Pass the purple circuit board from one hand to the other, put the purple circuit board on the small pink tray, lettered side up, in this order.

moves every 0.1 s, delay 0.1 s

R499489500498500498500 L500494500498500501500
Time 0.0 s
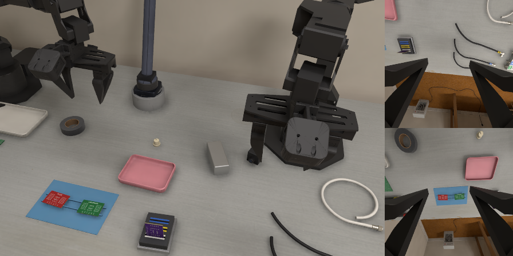C540 R443608400499600501597501474066 L538600345500600501597500474066

L496496500
L489500500
L474507501498499501500
L457517501498498501500
L441527502499497501500
L429535503499497501500
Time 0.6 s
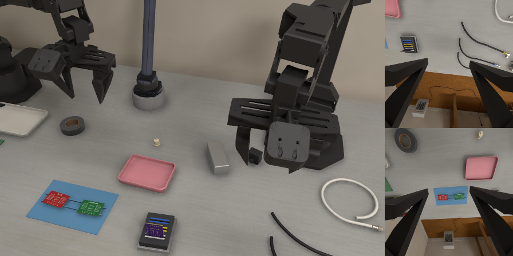C540 R443608400499600501597501474066 L530603345500600500597500476066

L421539503498498501500
L417541503498498501500
L416542503498498501500
L418542503498498501500
L426540502498498502500
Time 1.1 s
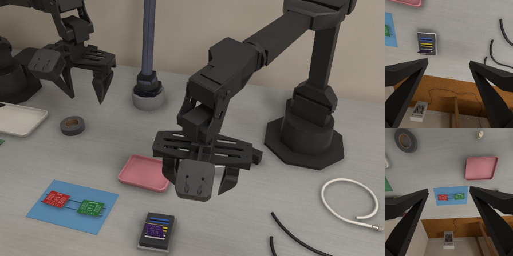C540 R443608400499600501597501474066 L502620346501600500598499481066

L436536502498498502500
L451530501
L465523501498499502500
L477515500
hold
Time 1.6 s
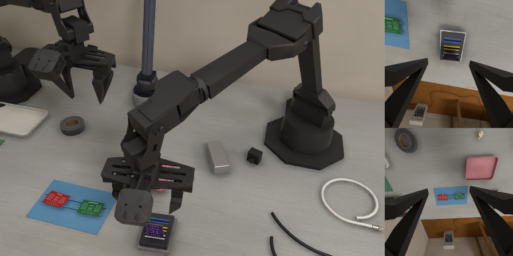C540 R443608400499600501597501474066 L482634347501600500599499484066

hold
L494495497
L495494497
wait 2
L498496497498500501500
L502500497
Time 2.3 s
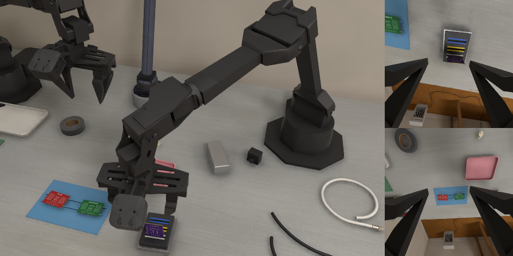C540 R443608400499600501597501474066 L481637347501600500599499484066

L504505495499501500500
L507511494499502499500
L508514492498503499500
L508516491498503499460
L507514492498503500460
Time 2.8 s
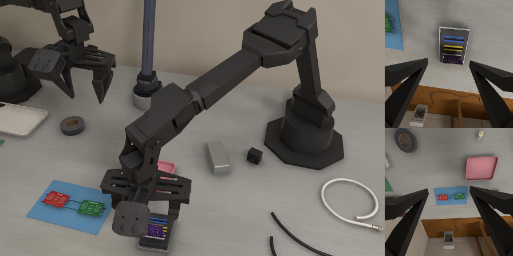C540 R443608400499600501597501474066 L482641346502600499598497482066

L505510493498502500460
L504506494499501500460
L502502496499501500460
L501499497499500501461
L501498497499500501500
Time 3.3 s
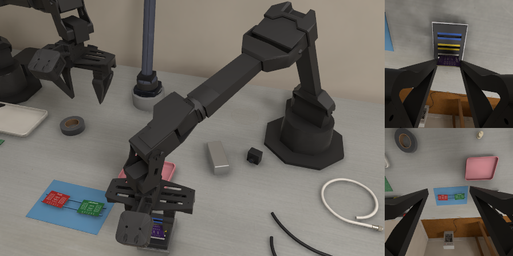C540 R443608400499600501597501474066 L484644344503600498598496479034

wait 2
R500489499498498497500 L498483496497500503500
R501489497497495495500 L495470495496500505500
R502490494496488491500 L494461495
R502491491494483488500 L494453495
R501488487492477484500 L494450497495499506500
R501483485490474481500 L495452499496496508500
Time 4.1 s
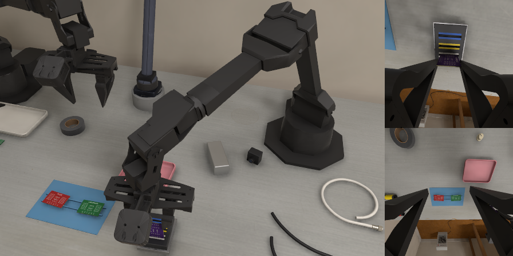C540 R444611399503600501599498485066 L483642344503600498598496479034

R501482484488472480500 L492457505498490511500
R502482483486472480500 L489461510500483515500
R502483483484472480500 L485463515503474519500
R502483483483472480500 L483465519506468522500
R502482483482473481500 L481465522509464524500
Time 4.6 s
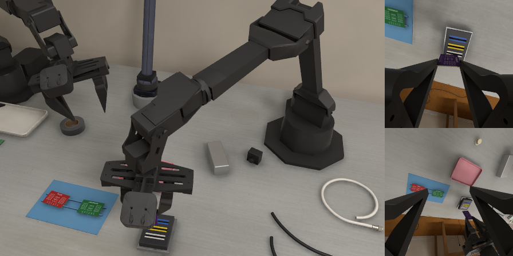C540 R446614393524597496594477524066 L481634347494600499600506495034

R502482482481473481500 L480464523512463525500
R502481482479474482500 L479464524514463524500
R502481482478475482500 L479464525517464524500
R502480483476476482500 L479465526519465523500
R502480483476476483500 L480465526521466522500
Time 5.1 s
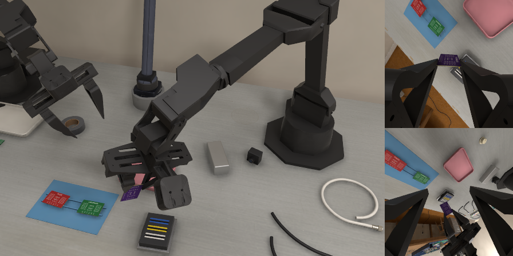C540 R447616386547588491571469564066 L473628356466594508585527546034

R503481483474477483500 L480464525524467522500
R505482482474478483500 L481463525526468521500
R508485481473480484500 L481463525528470521500
R510488481475483485500 L482464524528473519500
R511494483479487488500 L484467520525478517500
